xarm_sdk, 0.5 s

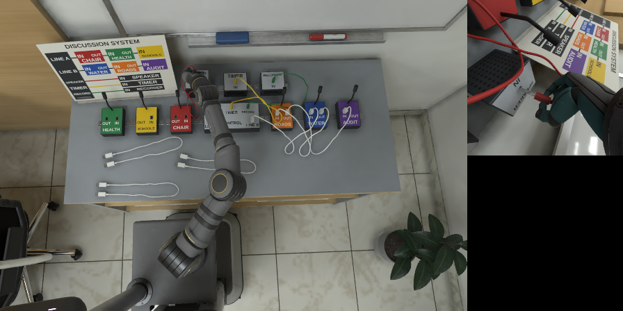R 718 -53 136, 72 -30 -63, 32 94 -9, 2, tips 13 29 90, 15 48 93, 5 38 52. Base. Camera 117 -149 1280, 23 -3 -97, -4 -100 2
arm.set_servo_cartesian([718.2, -52.6, 135.6, -172.2, 50.8, 167.4])
arm.set_gripper_position(19)
arm.move_thumb(13.0, 28.5, 90.0)
arm.move_index(15.2, 47.8, 92.8)
arm.move_middle(5.3, 38.0, 52.3)
base.move(0.0, 0.0, 0.0)

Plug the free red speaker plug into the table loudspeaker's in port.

arm.set_servo_cartesian([722.5, -51.2, 129.2, -173.3, 49.1, 166.6])
arm.set_gripper_position(0)
arm.move_thumb(15.0, 36.0, 87.3)
arm.move_index(17.3, 38.8, 87.5)
arm.move_middle(5.3, 38.1, 52.3)
base.move(0.0, 0.2, 0.0)
